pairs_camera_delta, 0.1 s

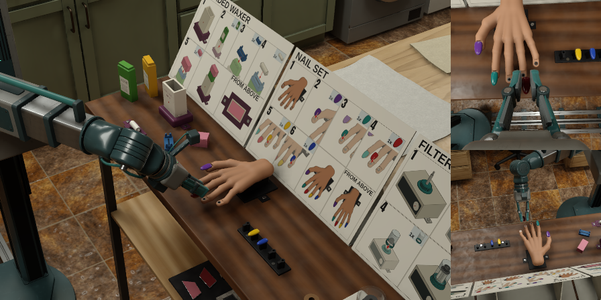R -61 85 1586, 56 38 73, 53 52 -67, 14. Camera 1145, -1 -79 -62

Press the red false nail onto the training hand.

position x=-25 y=-8 z=+20 rotation rx=+0.1 ry=-0.2 rz=+0.0 grip=-13
